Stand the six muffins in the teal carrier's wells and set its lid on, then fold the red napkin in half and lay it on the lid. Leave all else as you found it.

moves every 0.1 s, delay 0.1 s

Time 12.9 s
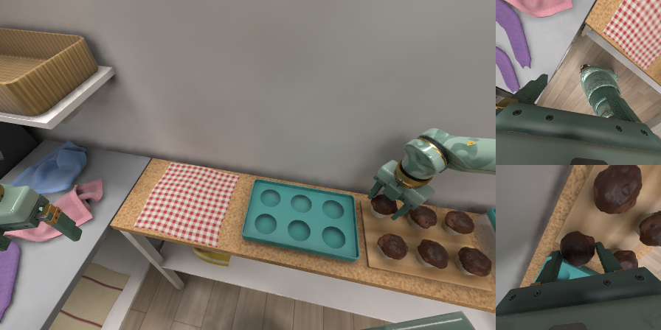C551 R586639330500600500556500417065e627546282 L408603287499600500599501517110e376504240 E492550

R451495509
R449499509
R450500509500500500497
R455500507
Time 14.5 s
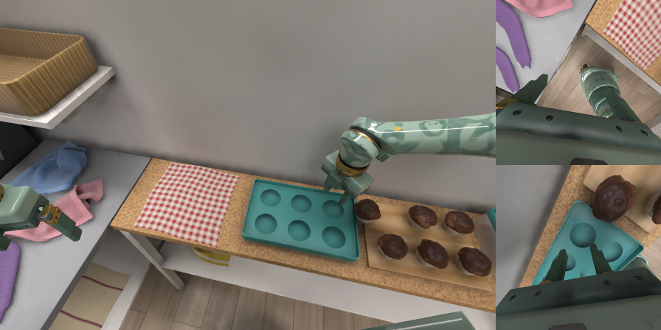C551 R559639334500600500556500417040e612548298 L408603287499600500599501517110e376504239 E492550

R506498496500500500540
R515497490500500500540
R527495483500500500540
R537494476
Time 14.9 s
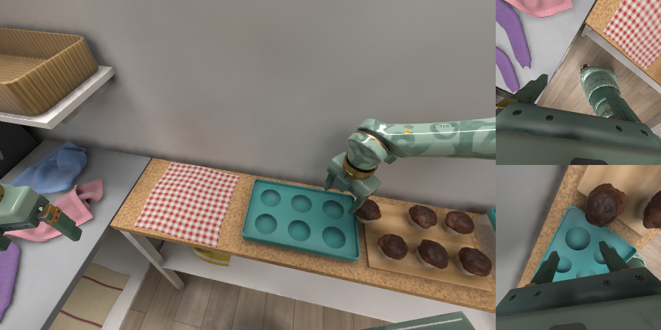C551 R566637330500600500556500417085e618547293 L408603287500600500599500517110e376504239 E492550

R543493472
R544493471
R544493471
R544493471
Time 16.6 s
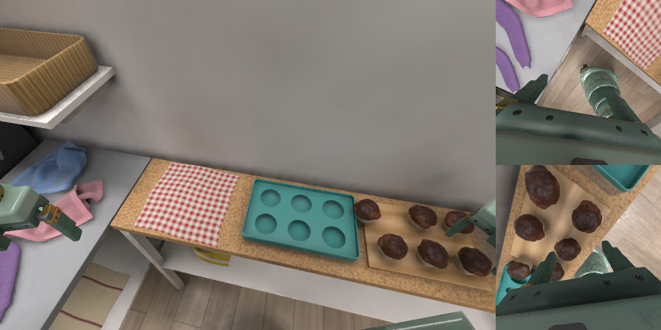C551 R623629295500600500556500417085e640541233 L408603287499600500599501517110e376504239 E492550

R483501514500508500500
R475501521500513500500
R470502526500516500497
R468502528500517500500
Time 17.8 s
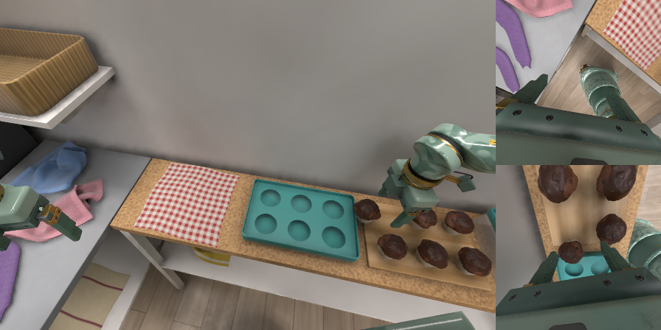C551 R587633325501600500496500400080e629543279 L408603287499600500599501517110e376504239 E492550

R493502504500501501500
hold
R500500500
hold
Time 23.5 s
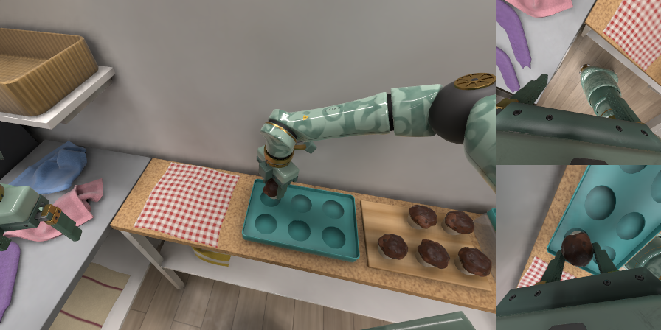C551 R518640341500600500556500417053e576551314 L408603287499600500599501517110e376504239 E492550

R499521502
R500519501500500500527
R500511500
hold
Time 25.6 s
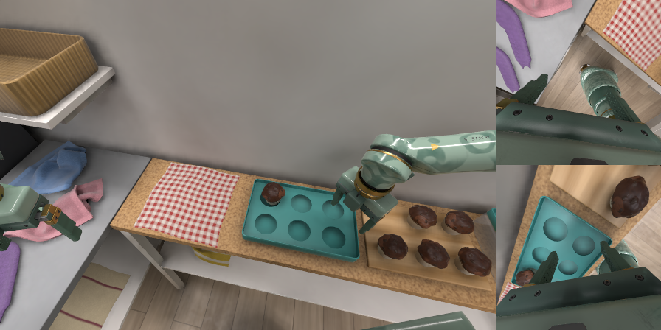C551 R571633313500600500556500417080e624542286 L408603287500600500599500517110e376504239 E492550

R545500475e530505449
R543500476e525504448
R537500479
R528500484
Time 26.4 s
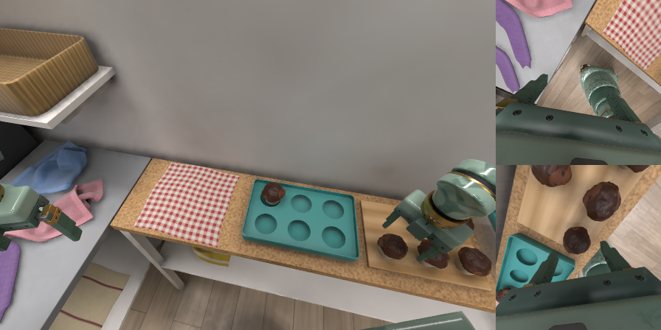C551 R591634302500600500556500417080e638543259 L408603287499600500599501517110e376504239 E492550

hold
hold
R500509501
R500518502
R500522502
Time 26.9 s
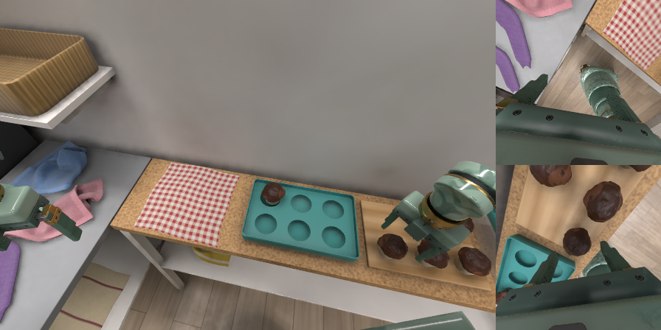C551 R592638303500600500556500417080e637544262 L408603287499600500599501517110e376504240 E492550

R500522501501500500497
R500520499501500500496
R500516499500500500497
R500509500
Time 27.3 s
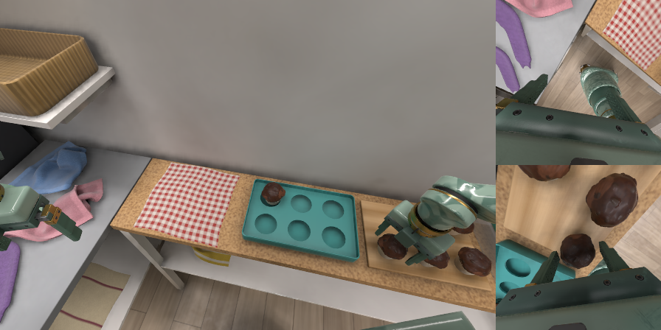C551 R591647303500600500556500417074e635546267 L408603287499600500599501517110e376504239 E492550

R500503500500500500497
hold
R500499500500500500497
R500499500
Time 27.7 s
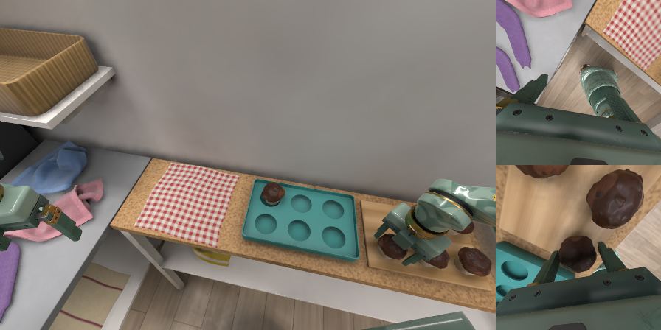C551 R591647303500600500556500417068e635546267 L408603287499600500599501517110e376504239 E492550

R500499500500500500497
hold
R500500500500500500497
hold
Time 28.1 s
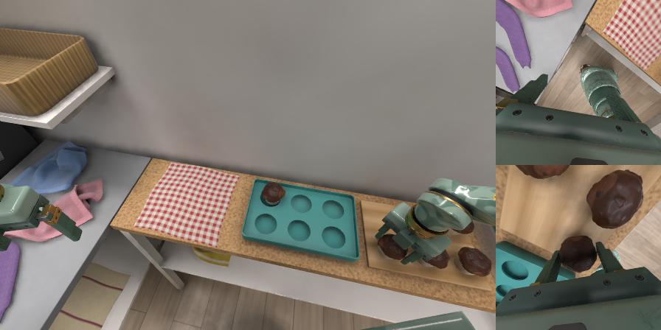C551 R591647303500600500556500417062e635546267 L408603287499600500599501517110e376504240 E492550

R500500500500500500497
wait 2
R496492501
R490481502501500500497
R477478505501500500496
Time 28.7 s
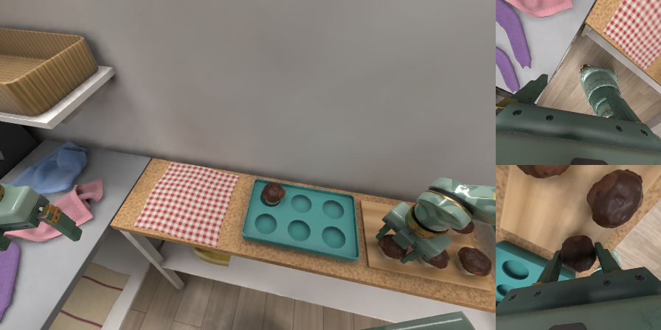C551 R589643303500600500556500417059e635545266 L408603287499600500599501517110e376504239 E492550

R461483508500500500508
R452490512499500500508
R450496513
R449499512
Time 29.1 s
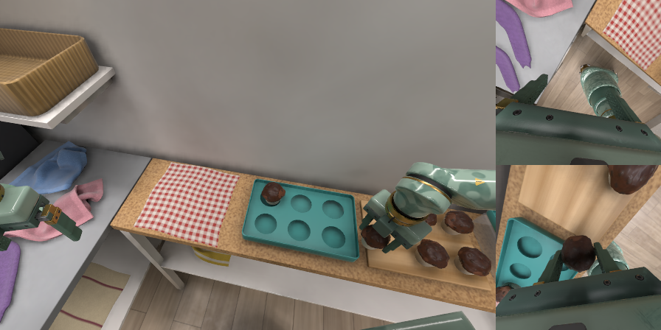C551 R573639307500600500556500417057e627547281 L408603287499600500599501517110e376504239 E492550

R449499512500500501508
R450499511
R450499511
R450499512
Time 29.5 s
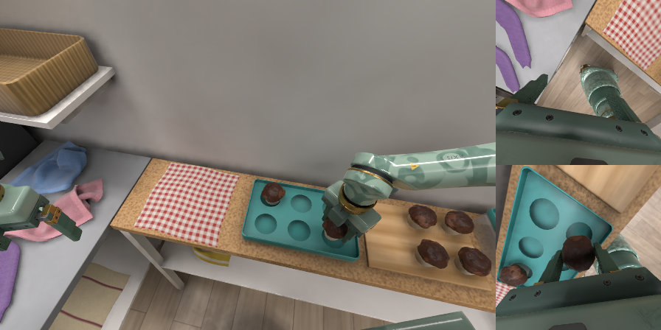C551 R550639312500600499555499417056e611552298 L408603287499600500599501517110e376504239 E492550

R450500512501499500508
R450500512e455505526
R450499512
R456499511
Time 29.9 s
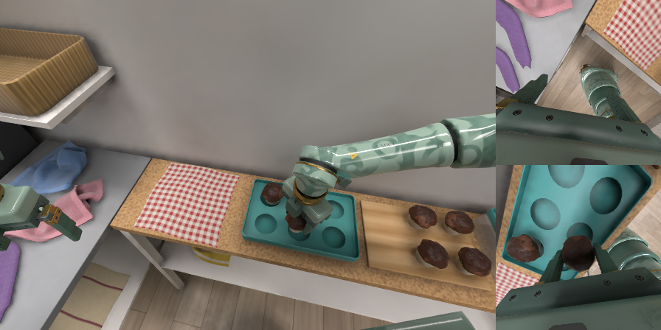C551 R527639317501600500556500417055e590555310 L408603287499600500599501517110e376504239 E492550

R466499508
R478499505500500501508
R491499502
hold
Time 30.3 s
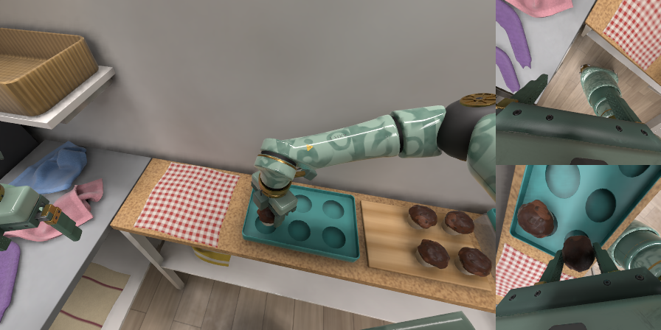C551 R514639320500600500556500417054e581556312 L408603287499600500599501517110e376504239 E492550

R500499500
hold
hold
R501511500500500500508
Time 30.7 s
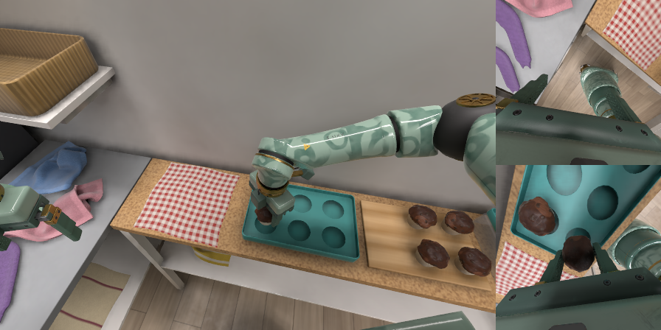C551 R514639320500600500556500417054e581556312 L408603287499600500599501517110e376504239 E492550

R501521500
R500524501
R500521500500500500527
R500512499
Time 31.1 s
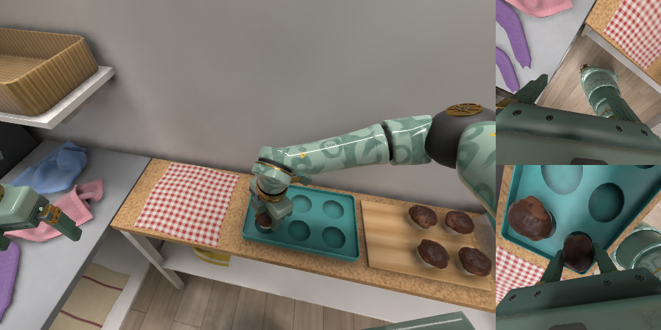C551 R514647320500600500556500417056e579562311 L408603287499600500599501517110e376504239 E492550

hold
hold
hold
R500500500
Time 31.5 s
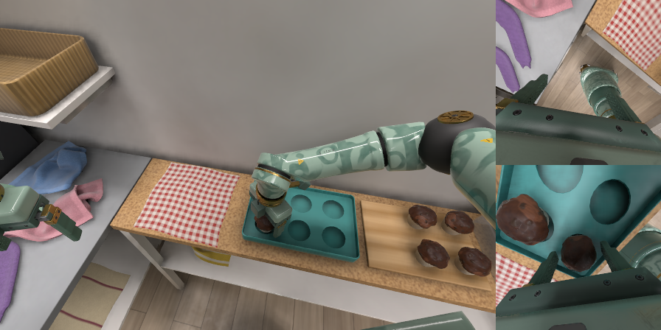C551 R514649320500600500556500417080e578562311 L408603287499600500599501517110e376504239 E492550

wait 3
R500486500
R502473500
R514466499
R527466499
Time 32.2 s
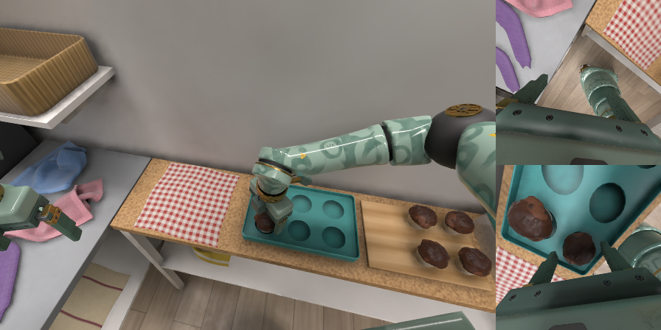C551 R515642320500600500556500417080e583556312 L408603287499600500599500517110e376504239 E492550

R540478500
R548492500
R552498499
R552499500
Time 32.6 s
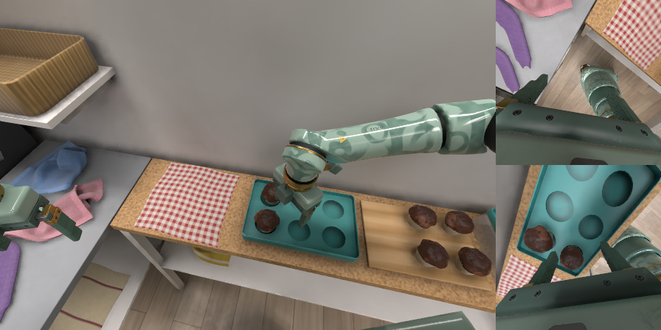C551 R533634321500600500556500417080e601550305 L408603287500600500599500517110e376504239 E492550

R553500500
R552500500
R552500499
R552500500
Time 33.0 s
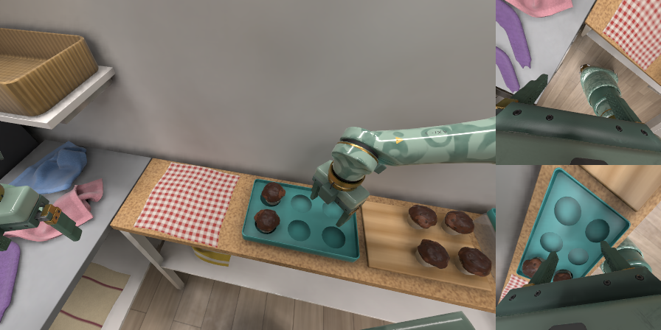C551 R556634321500600500556500417080e618546293 L408603287500600500599500517110e376504239 E492550

R552500500
R551500500
R552500500
R552500500
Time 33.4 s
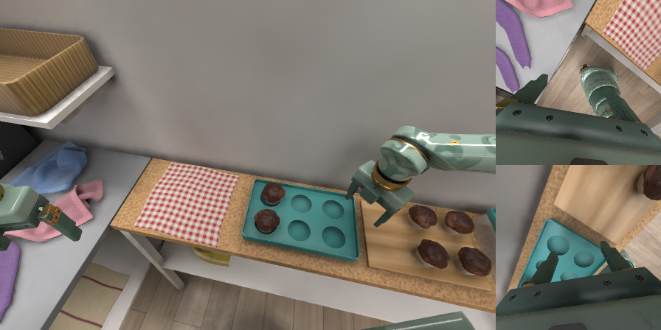C551 R580634322499600499556500417080e629544278 L408603287500600500599500517110e376504239 E492550

R551499500
R551499500
R552500500
R550500500
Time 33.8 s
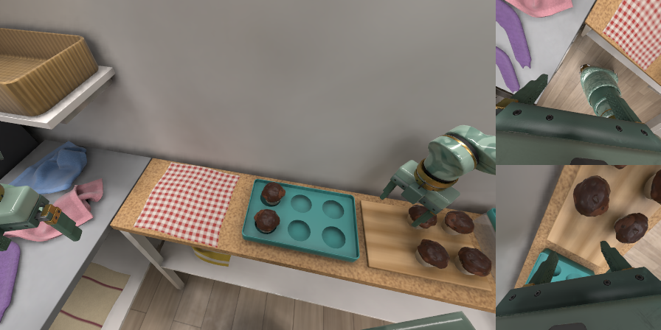C551 R603634322499600499556500417080e635543267 L408603287500600500599500517110e376504239 E492550

R541500500
R530500499
R517499499501500499500
R506499500
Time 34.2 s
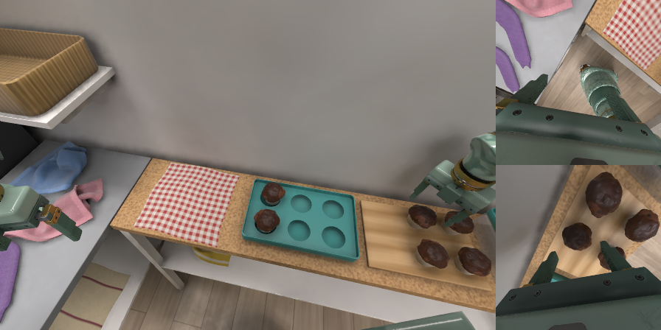C551 R619634323500600500556500417080e637543262 L408603287499600500599501517110e376504239 E492550

R501500500
R500500500
hold
hold
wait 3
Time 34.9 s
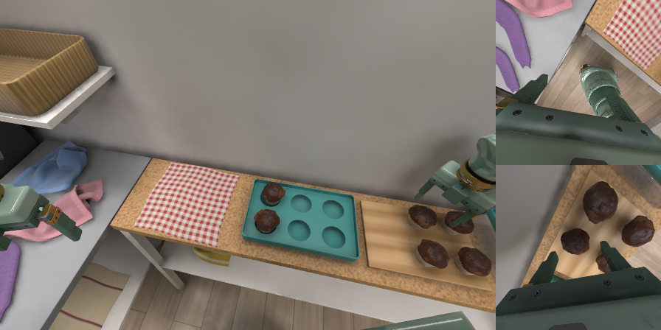C551 R620634323500600500556500417080e637543262 L408603287499600500599501517110e376504239 E492550

R499500500
hold
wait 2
R500508503
R499516505
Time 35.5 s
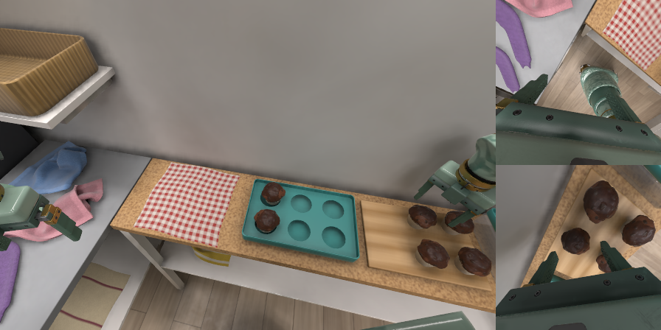C551 R619634323500600500556500417080e636543263 L408603287499600500599501517110e376504239 E492550

R499521504
R500523501500500500497
R500521500
R500516500e496502510
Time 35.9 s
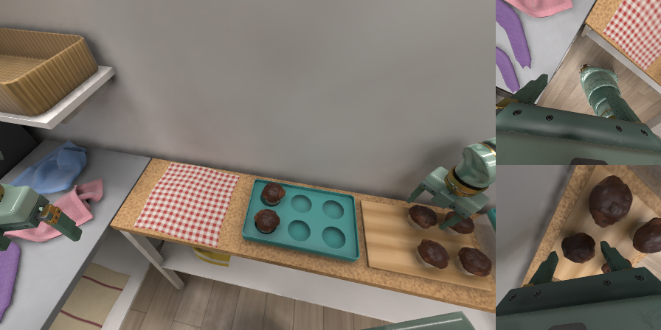C551 R619644324500600500556500417077e634546269 L408603287499600500599501517110e376504239 E492550

R500509500500500500497
hold
R500500499500500500497
hold
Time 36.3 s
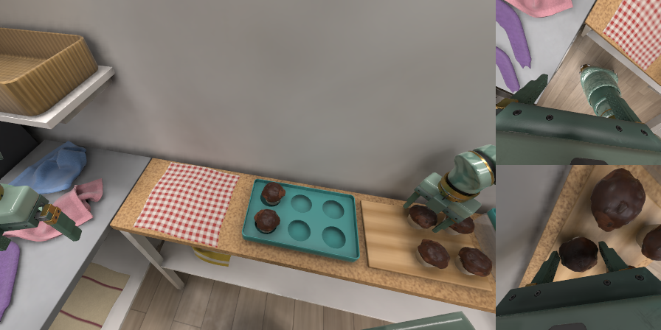C551 R619647324500600500556500417071e633546270 L408603287499600500599501517110e376504239 E492550

R500499500500500500497
hold
R499500500500500500497
hold
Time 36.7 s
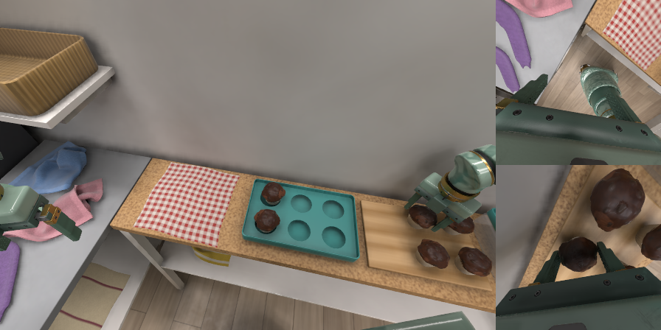C551 R619647324500600500556500417066e633546270 L408603287499600500599501517110e376504239 E492550

R500500499500500500497
hold
hold
R500500499500500500497
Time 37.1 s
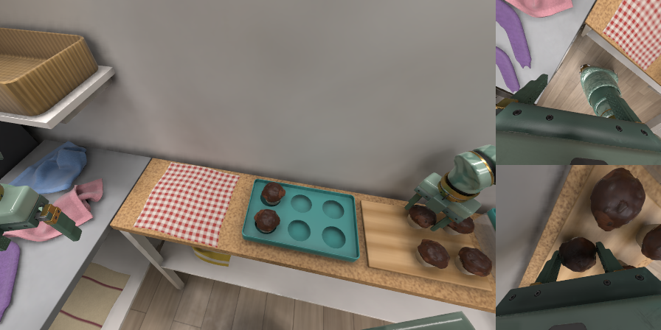C551 R619647324500600500556500417064e633546270 L408603287499600500599501517110e376504239 E492550

R501500499
hold
R500500500500500500497
R500500500
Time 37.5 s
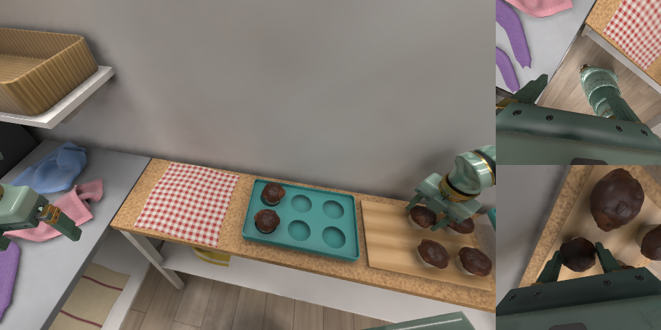C551 R619647324500600500556500417061e633546270 L408603287499600500599501517110e376504239 E492550

hold
R497494500
R491483501500500500497
R479478504501500500496
R464482506500500500508
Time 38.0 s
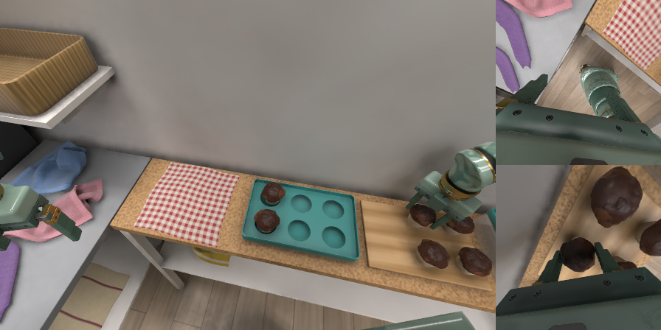C551 R614641325500600500556500417058e634544269 L408603287499600500599501517110e376504239 E492550

R453489508500500500508
R449495510
R449498509
R449499508
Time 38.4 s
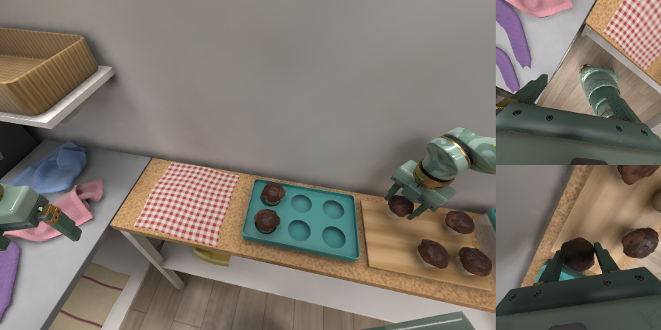C551 R593639328501600500556500417057e629545278 L408603287499600500599501517110e376504239 E492550

R448499509
R448500509500500501508e476502532
R449499509
R449499509
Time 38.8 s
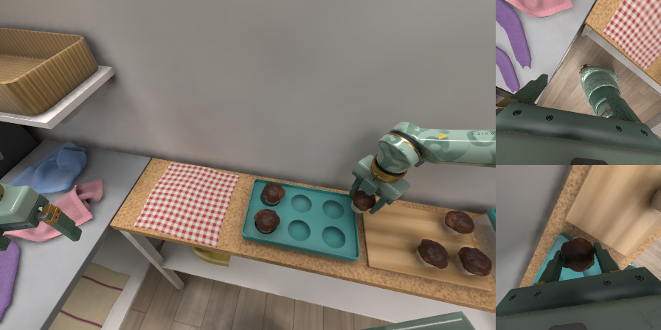C551 R570639332500600500556500417056e618547292 L408603287499600500599501517110e376504239 E492550

R449500508
R449499509500500500500
R454499508
R462499506
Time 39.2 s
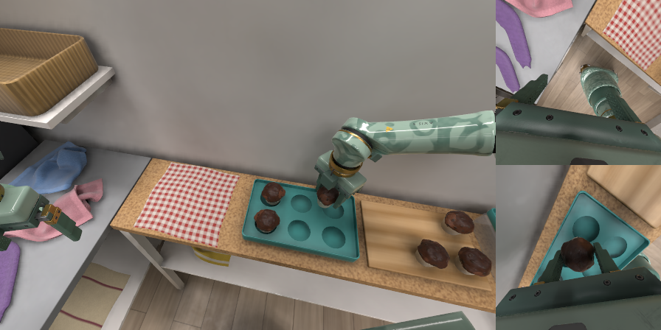C551 R550639335500600500556500417056e603550304 L408603287499600500599501517110e376504239 E492550

R475499504
R489499502
R497500500
hold
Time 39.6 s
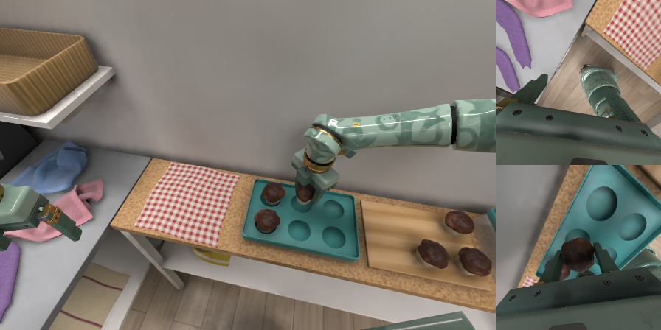C551 R541639337500600500556500417056e598550307 L408603287499600500599501517110e376504239 E492550

hold
R500499500
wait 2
R500510500
R500521501
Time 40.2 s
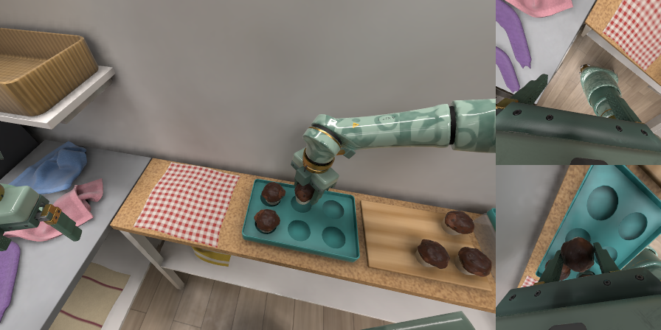C551 R540639337500600500556500417056e597552307 L408603287499600500599501517110e376504239 E492550

R500524501
R500521500500500500524
R500512499
hold
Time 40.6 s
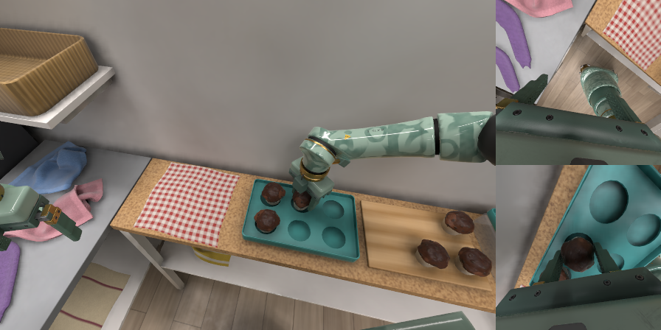C551 R540649337500600500556500417080e595557307 L408603287499600500599501517110e376504239 E492550

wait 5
R500499500
hold
hold
R500486500
